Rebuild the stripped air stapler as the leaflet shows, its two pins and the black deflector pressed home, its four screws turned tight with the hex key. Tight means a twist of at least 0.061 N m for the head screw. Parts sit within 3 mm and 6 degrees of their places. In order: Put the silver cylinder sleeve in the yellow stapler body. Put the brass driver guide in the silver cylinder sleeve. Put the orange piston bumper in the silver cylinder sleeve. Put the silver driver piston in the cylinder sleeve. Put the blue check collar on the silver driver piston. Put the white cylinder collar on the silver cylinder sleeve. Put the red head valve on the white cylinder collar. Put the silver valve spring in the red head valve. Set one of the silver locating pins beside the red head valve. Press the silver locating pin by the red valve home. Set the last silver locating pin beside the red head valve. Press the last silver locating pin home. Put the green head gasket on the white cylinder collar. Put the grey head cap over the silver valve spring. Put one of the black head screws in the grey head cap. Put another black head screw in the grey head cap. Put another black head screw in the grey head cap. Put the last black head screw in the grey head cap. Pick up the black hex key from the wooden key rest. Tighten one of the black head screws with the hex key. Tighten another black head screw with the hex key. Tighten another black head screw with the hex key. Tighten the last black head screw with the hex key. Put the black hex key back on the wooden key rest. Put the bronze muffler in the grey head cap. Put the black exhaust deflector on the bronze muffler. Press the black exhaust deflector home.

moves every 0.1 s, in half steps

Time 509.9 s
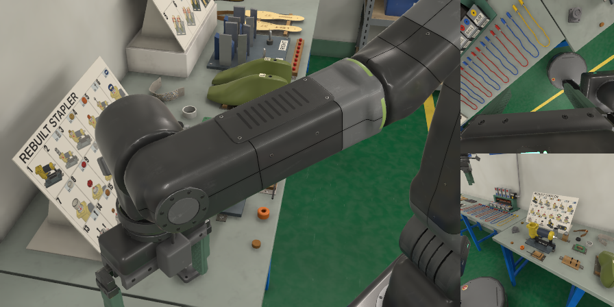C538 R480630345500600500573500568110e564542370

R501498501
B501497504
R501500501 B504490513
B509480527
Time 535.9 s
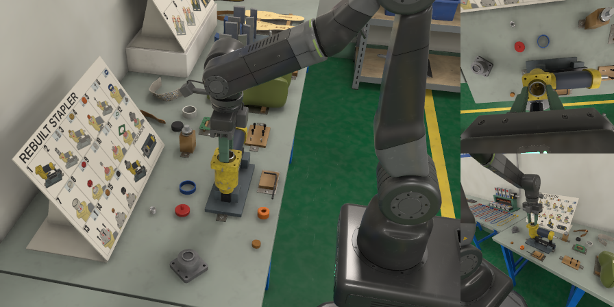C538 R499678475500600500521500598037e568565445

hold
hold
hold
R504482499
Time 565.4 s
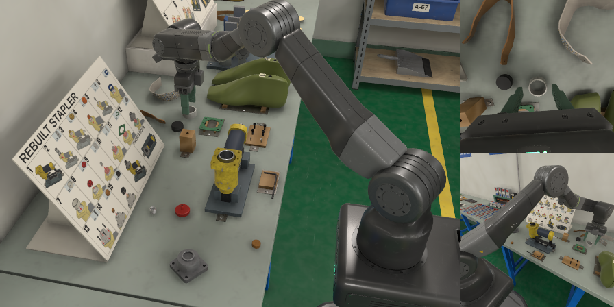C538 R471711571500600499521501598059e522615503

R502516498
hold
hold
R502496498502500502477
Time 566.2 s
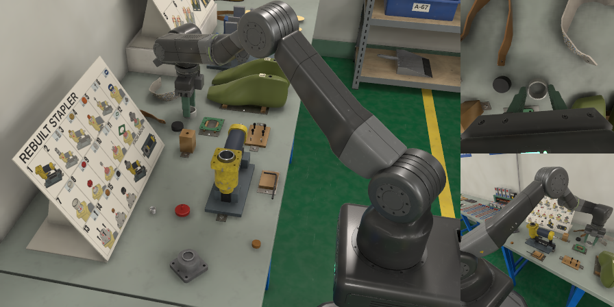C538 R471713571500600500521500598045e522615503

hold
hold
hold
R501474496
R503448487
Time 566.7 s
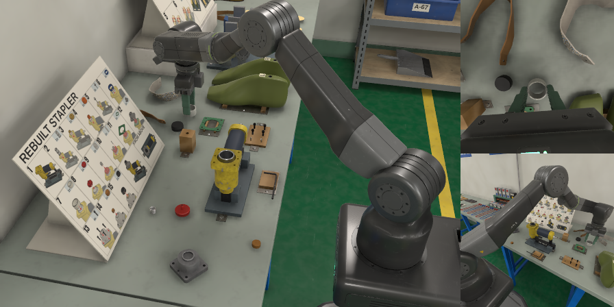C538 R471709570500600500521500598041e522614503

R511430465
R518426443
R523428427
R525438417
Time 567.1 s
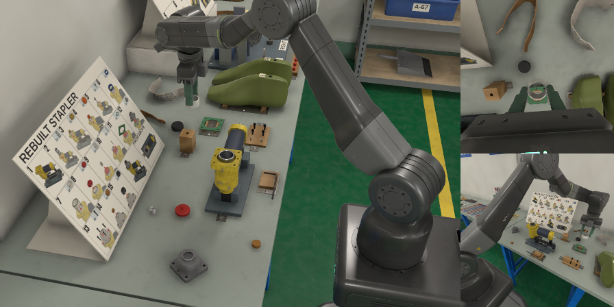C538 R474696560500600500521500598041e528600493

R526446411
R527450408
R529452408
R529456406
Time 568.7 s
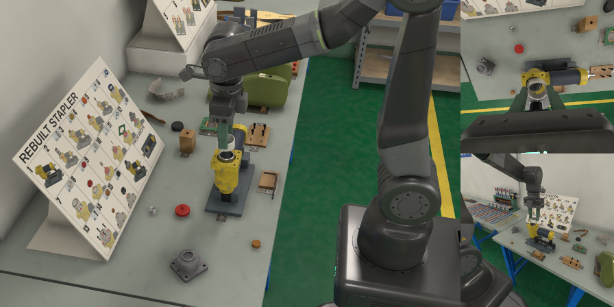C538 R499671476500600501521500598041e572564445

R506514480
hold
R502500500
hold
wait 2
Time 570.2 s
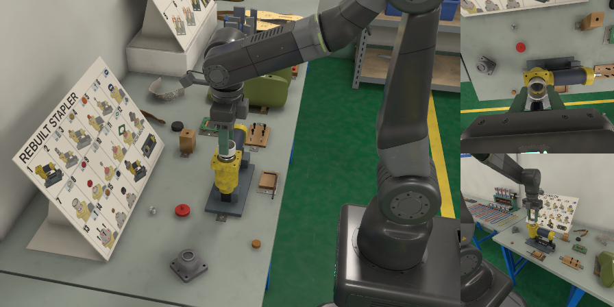C538 R499673475500600500521500598041e571564445

hold
R502504500
R502512500
R502516500
R500516500
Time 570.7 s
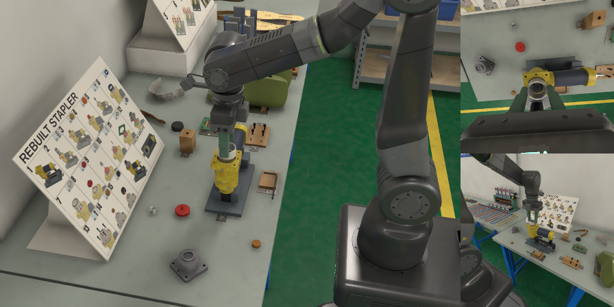C538 R499675475500600500521500598041e570565445

R500514500
R502512500
R502508498
R500504500
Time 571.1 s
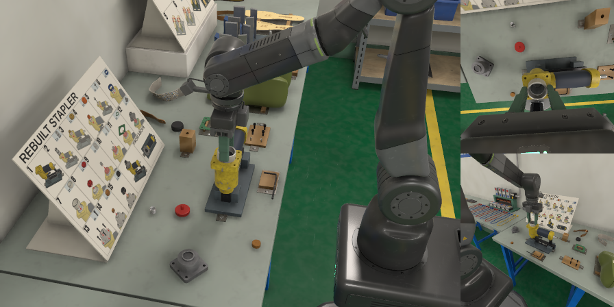C538 R499677475500600500521500598041e569565445

hold
hold
R500506500
R500512500500500500510
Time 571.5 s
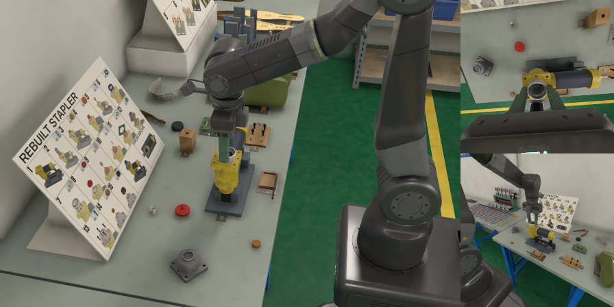C538 R499678475500600500521500598041e568565445

R500510500
hold
hold
R502498500
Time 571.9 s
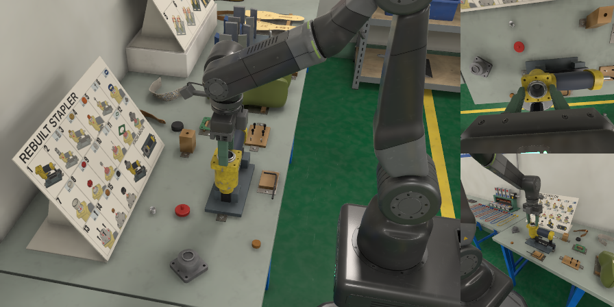C538 R499679475500600500521500598051e567565446

hold
hold
R498476498
R491454496500502500500
R471456488500506500500
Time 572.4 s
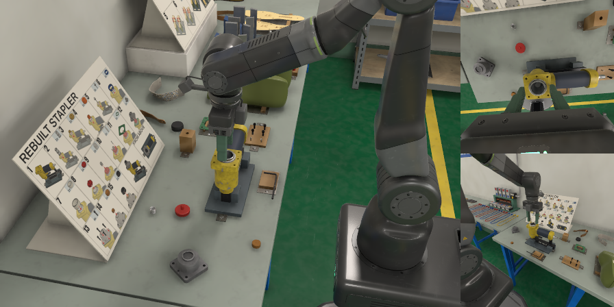C538 R499676475500600500521500598051e569565445

R445474481500510500503
R425508477500514500500
R419542477500516500500
R428570479500518500500
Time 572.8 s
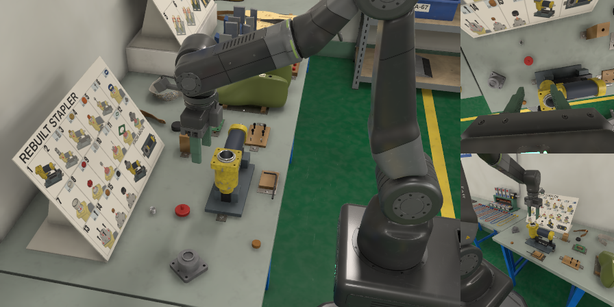C538 R483676470500600500531500595054e557568445

R445586481500518502500
R464594487500516502500
R478596493498514502500
R489578496498510502500
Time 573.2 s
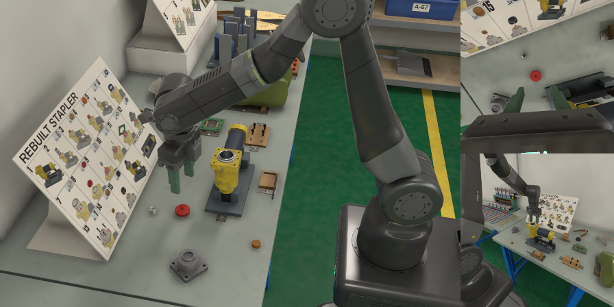C538 R474696467500600500543500590054e539576445

R498554498500506500500
R504526499
hold
R502498502500500502500
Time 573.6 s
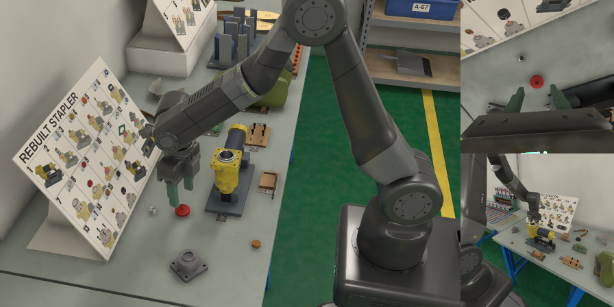C538 R473704467501600500546500589054e534579446

hold
hold
R500516500
R500530498
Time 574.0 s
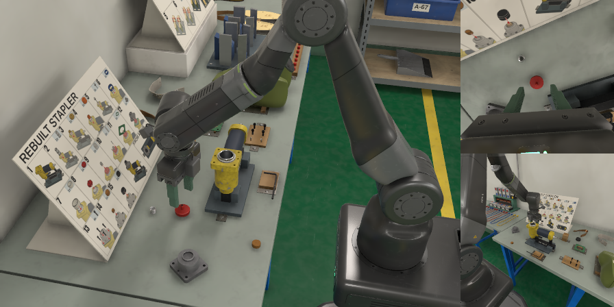C538 R473705467500600500546500589054e533579446

R500536500
R500534500
R502532500
R502526500
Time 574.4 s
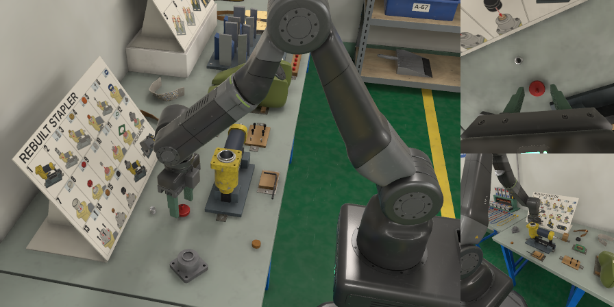C538 R473713467500600500546500589054e528583446

R502514500
hold
hold
R502498500500500500479
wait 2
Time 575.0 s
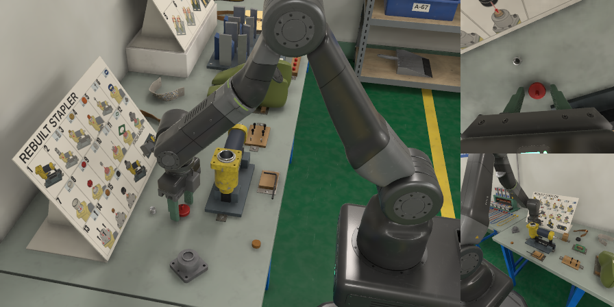C538 R473715467500600500546500589054e527584446

hold
hold
hold
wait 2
R502476500
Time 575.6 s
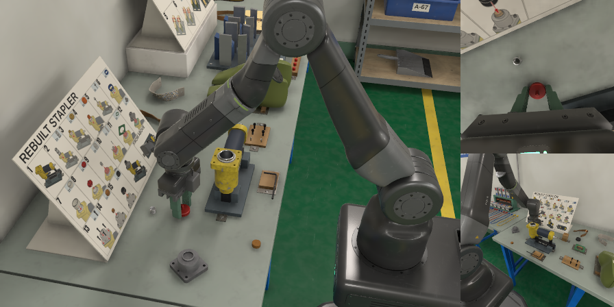C538 R473715467500600500546500589035e527584446

R502452502500498500500
R504428501500494500500
R506410501500492500500
R513402503500490500500
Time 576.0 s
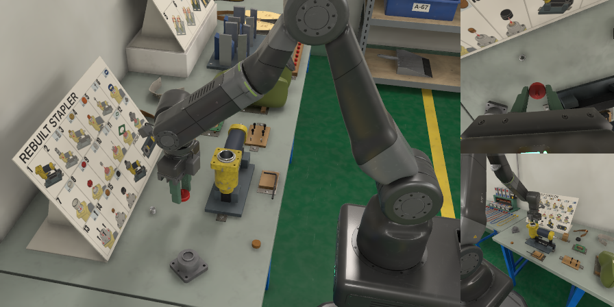C538 R473700467500600500542500591035e537577446

R518402506500486500500
R524404507500484500500
R535408509500486500500
R552418515500486500500
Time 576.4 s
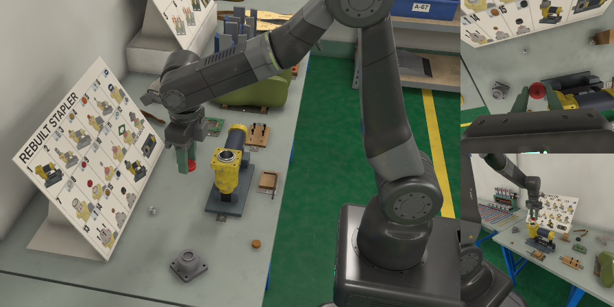C538 R479679469500600500532500595035e553569445

R566434520500486500500
R576464522500488498500
R577496524500490498500
R557518518500494500500
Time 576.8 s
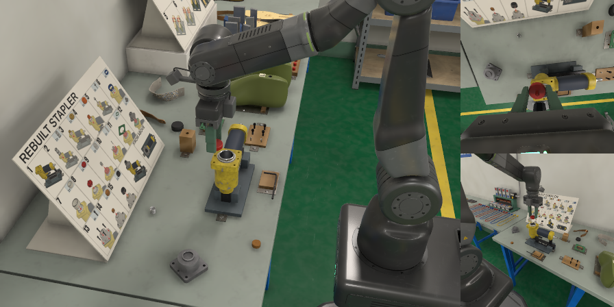C538 R494671474500600500523500597035e569565445

R535526511500496500500
R515518503
R504506501
hold
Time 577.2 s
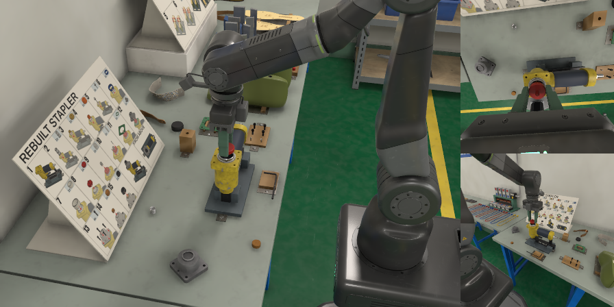C538 R499674475500600500521500598035e570565445

hold
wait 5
R502506500
R502512500
R500514500
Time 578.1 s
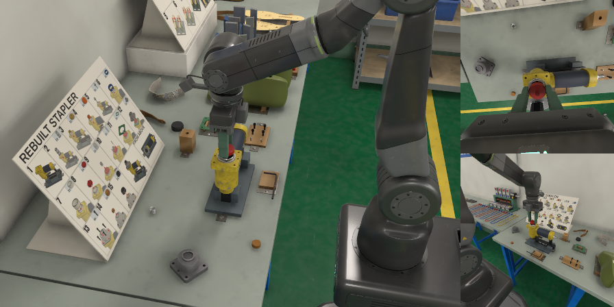C538 R499676475500600500521500598035e569565445

R500512500
hold
R502502498
hold
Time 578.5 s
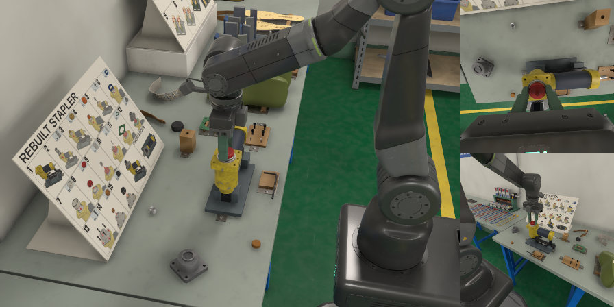C538 R499677475500600500521500598035e568565445

hold
R502498500500500500509
hold
hold
R500500500
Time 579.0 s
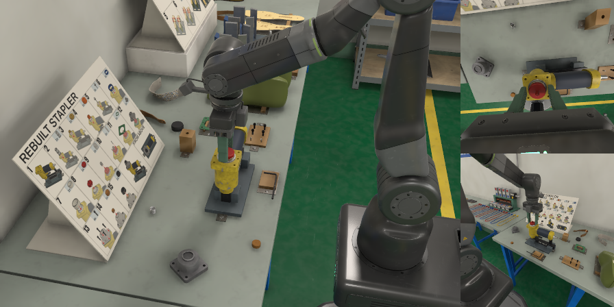C538 R499677475500600500521500598044e568565445

hold
hold
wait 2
R502478500
R500460500
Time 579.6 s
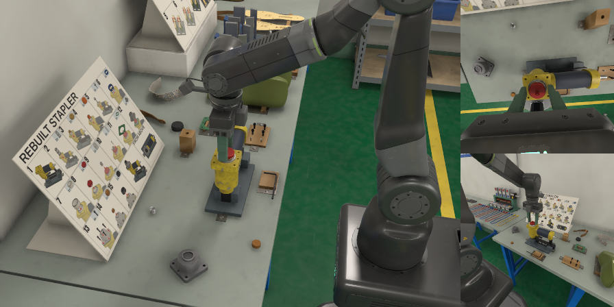C538 R499676475500600500521500598044e569565445

R491456498
R474464495500500500489
R447488491
R423514486
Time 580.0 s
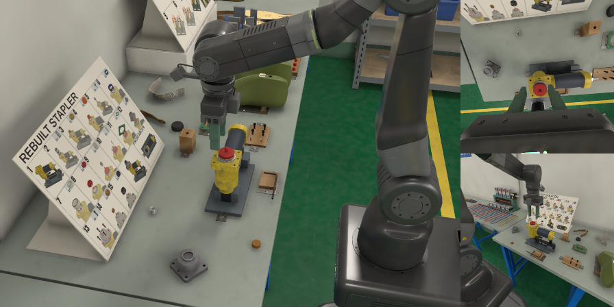C538 R495669475500600500521500598044e568565445

R415534484
R415546484
R417556485
R421562486
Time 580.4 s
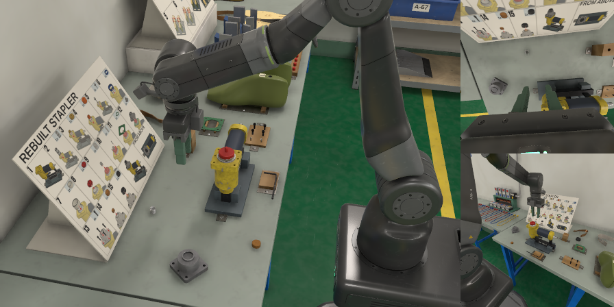C538 R473679471500600500521500598033e548571446

R430568487
R436574487
R447578491
R459578492
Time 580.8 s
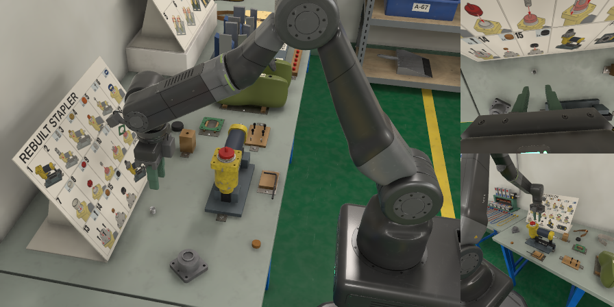C538 R459695468501600500521500598033e530582446

R476566495
R491548498
R500524498
R502506500
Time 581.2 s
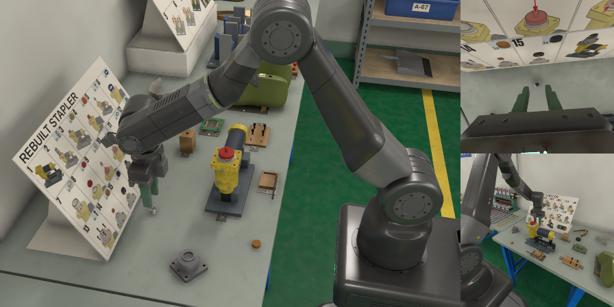C538 R455706468500600500521500598033e522587446

hold
hold
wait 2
R502518502
R500536502
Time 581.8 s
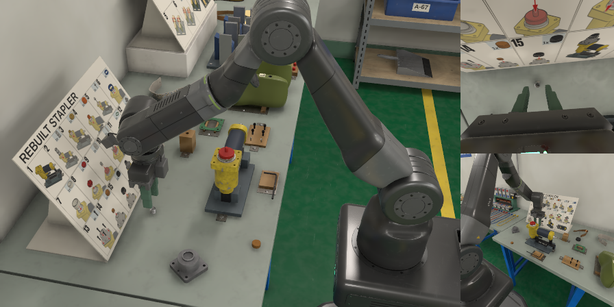C538 R455708468500600500521500598033e521588446

R500538502
R502530500
R504518499
hold
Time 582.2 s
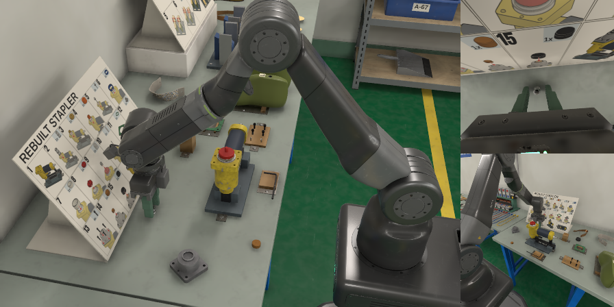C538 R455715468500600500521500598033e518591447

hold
R502498500500500500478
hold
R500498500
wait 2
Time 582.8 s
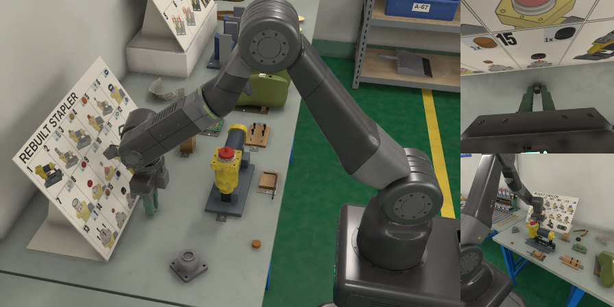C538 R455715468500600500521500598013e518591447

hold
hold
hold
R504478499500500500497
R506454501
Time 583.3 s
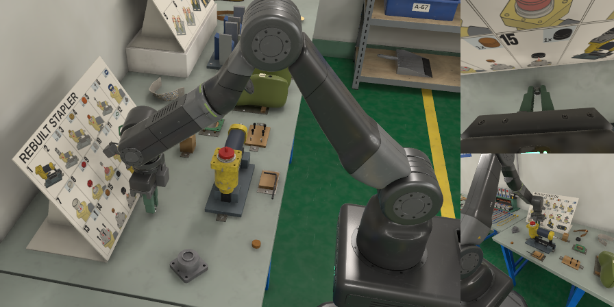C538 R455714468500600500521500598013e519590447

R517430502
R528418506
R542414507
R553418507
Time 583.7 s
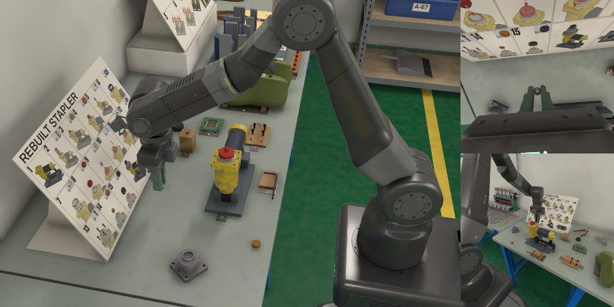C538 R462694469500600500521500598013e531581446

R559422510
R564426511
R568430512
R572434513
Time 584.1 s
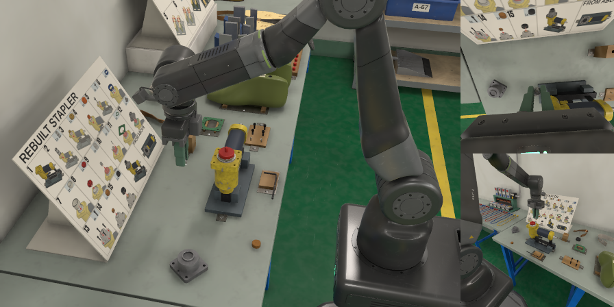C538 R477678471500600500521500598013e548571446

R576440512
R579446514
R579458514
R572474511
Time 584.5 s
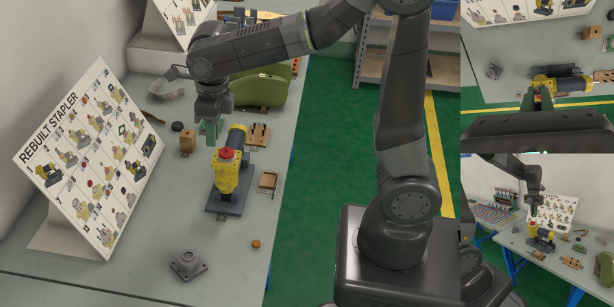C538 R493668474499600500521501598013e567565445

R551496507
R528512504
R511514502
hold
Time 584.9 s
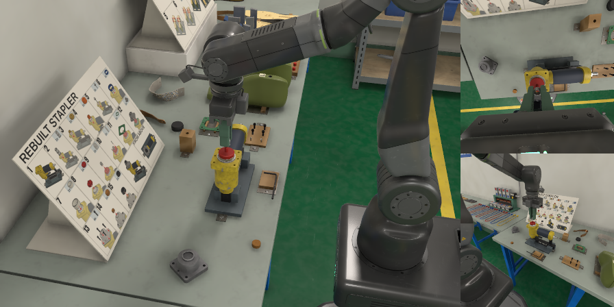C538 R499670475500600500521500598013e573564444

hold
hold
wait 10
R500504500
R500508500
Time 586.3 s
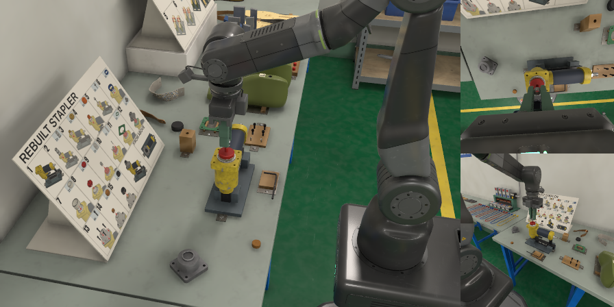C538 R499670475500600500521500598013e572564445

R500510500
R502512500
R502514500
R500514500
